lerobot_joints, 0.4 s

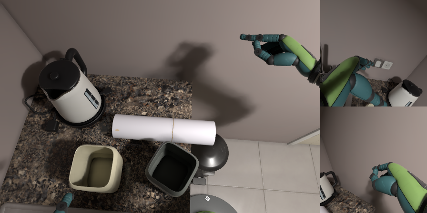R joints 24 47 12 143 45 -86 75, 470 -268 1227, 58 52 -63, 80 -49 34, 0, tips 33 79 95, 28 107 124, 5 40 65, -10 37 60, -22 37 56. L joints 73 72 -46 143 39 -94 134, 490 281 1272, 78 -37 -50, -49 -87 -13, 96, tips 15 12 123, 21 -106 124, 4 -106 125, -13 -107 122, -28 -104 102. Camera 358 113 1667, 32 -26 -91, -63 -78 1
{"right_j1.pos": 23.9, "right_j2.pos": 46.9, "right_j3.pos": 11.7, "right_j4.pos": 143.5, "right_j5.pos": 44.5, "right_j6.pos": -85.6, "right_j7.pos": 75.1, "right_grip.pos": 0, "right_thumb_x.pos": 32.9, "right_thumb_y.pos": 78.8, "right_thumb_z.pos": 94.8, "right_index_x.pos": 28.2, "right_index_y.pos": 106.8, "right_index_z.pos": 123.8, "right_middle_x.pos": 5.4, "right_middle_y.pos": 39.9, "right_middle_z.pos": 65.1, "right_ring_x.pos": -10.0, "right_ring_y.pos": 37.0, "right_ring_z.pos": 60.3, "right_little_x.pos": -22.1, "right_little_y.pos": 37.1, "right_little_z.pos": 55.6, "left_j1.pos": 73.4, "left_j2.pos": 71.6, "left_j3.pos": -45.7, "left_j4.pos": 142.5, "left_j5.pos": 39.3, "left_j6.pos": -93.9, "left_j7.pos": 133.7, "left_grip.pos": 100, "left_thumb_x.pos": 15.0, "left_thumb_y.pos": 11.9, "left_thumb_z.pos": 123.1, "left_index_x.pos": 21.1, "left_index_y.pos": -105.6, "left_index_z.pos": 124.2, "left_middle_x.pos": 4.0, "left_middle_y.pos": -106.2, "left_middle_z.pos": 125.3, "left_ring_x.pos": -12.6, "left_ring_y.pos": -106.9, "left_ring_z.pos": 121.5, "left_little_x.pos": -28.2, "left_little_y.pos": -104.4, "left_little_z.pos": 102.2}

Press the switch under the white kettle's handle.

{"right_j1.pos": 40.0, "right_j2.pos": 42.0, "right_j3.pos": -8.9, "right_j4.pos": 135.4, "right_j5.pos": 38.3, "right_j6.pos": -92.1, "right_j7.pos": 81.8, "right_grip.pos": 0, "right_thumb_x.pos": 33.2, "right_thumb_y.pos": 78.5, "right_thumb_z.pos": 94.9, "right_index_x.pos": 29.0, "right_index_y.pos": 111.1, "right_index_z.pos": 121.3, "right_middle_x.pos": 5.3, "right_middle_y.pos": 39.8, "right_middle_z.pos": 64.8, "right_ring_x.pos": -10.2, "right_ring_y.pos": 37.3, "right_ring_z.pos": 58.6, "right_little_x.pos": -21.9, "right_little_y.pos": 36.9, "right_little_z.pos": 55.3, "left_j1.pos": 73.4, "left_j2.pos": 71.7, "left_j3.pos": -45.7, "left_j4.pos": 142.5, "left_j5.pos": 39.3, "left_j6.pos": -93.8, "left_j7.pos": 133.7, "left_grip.pos": 100, "left_thumb_x.pos": 15.0, "left_thumb_y.pos": 11.9, "left_thumb_z.pos": 123.1, "left_index_x.pos": 21.1, "left_index_y.pos": -105.6, "left_index_z.pos": 124.2, "left_middle_x.pos": 4.0, "left_middle_y.pos": -106.2, "left_middle_z.pos": 125.3, "left_ring_x.pos": -12.6, "left_ring_y.pos": -106.9, "left_ring_z.pos": 121.5, "left_little_x.pos": -28.2, "left_little_y.pos": -104.3, "left_little_z.pos": 102.2}
